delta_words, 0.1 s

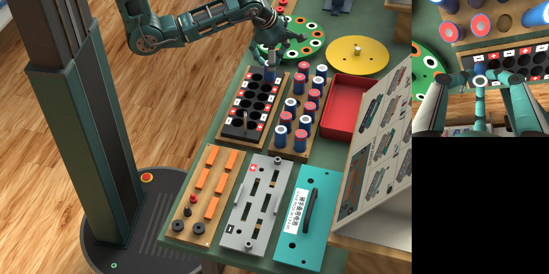R 103 1022 1200, 0 100 2, -86 1 -51, 26, tips 0 -21 153, 17 10 152, -19 11 152. Base. Camera 1114, -6 74 67, 100 8 0

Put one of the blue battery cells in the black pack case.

R down 8 tipaway 0 close 15t500517492i482489489m520487489 B500500500
